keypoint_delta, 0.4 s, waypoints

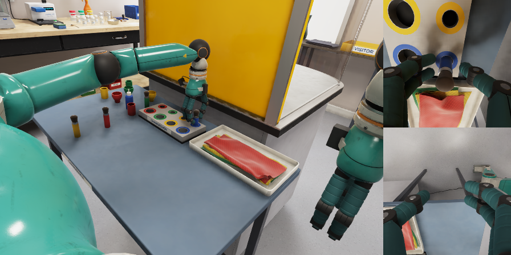R 236 280 251, 0 100 0, -70 -1 -72, 49, tips 0 -34 145, 12 33 147, -12 33 147. L 43 412 785, 3 100 -5, 69 1 73, 34, tips 0 26 145, 12 -24 147, -12 -26 147. Base. Camera 470, 3 50 86, 100 -7 0

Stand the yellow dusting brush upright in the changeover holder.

R500500500503500503497500497t500500500i500500500m500501500 L500488500503501503497501497t500501500i500498500m500499500 B500500500
